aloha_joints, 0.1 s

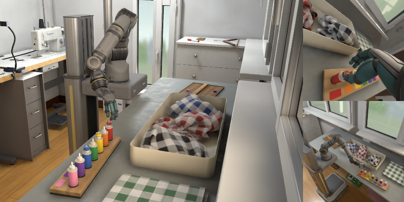R joints 47 43 -42 98 87 47 -99, 236 -482 122, 5 -2 -100, 78 -63 6, 30, tips 12 18 105, 20 60 106, 5 60 105. Torso joints 552. Base. Camera 724 -1535 580, -27 91 -32, 95 30 2
[0.818, 0.743, -0.732, 1.713, 1.522, 0.827, -1.728, 0.37, 0.012, 0.018, 0.105, 0.020, 0.060, 0.106, 0.005, 0.060, 0.105, 0.552, 0.000, 0.000, 0.000]

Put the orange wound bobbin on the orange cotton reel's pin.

[0.772, 0.684, -0.759, 1.682, 1.390, 0.997, -1.665, 0.37, 0.013, 0.018, 0.105, 0.020, 0.061, 0.106, 0.006, 0.060, 0.105, 0.552, 0.000, 0.000, 0.000]
